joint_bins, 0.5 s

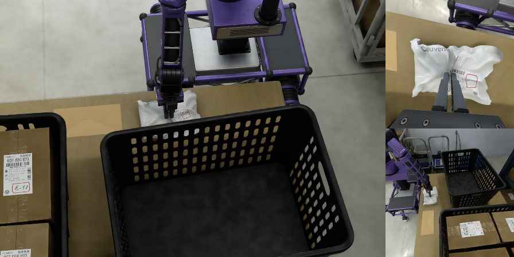R joints -46 48 14 113 -30 22 -12, 255 374 39, 1 0 -100, -99 -10 -1, 6. Torso joints 57. Camera 395 1400 1868, -10 -46 -88, -99 13 5

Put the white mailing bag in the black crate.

150 82 158 135 151 170 113 19 128
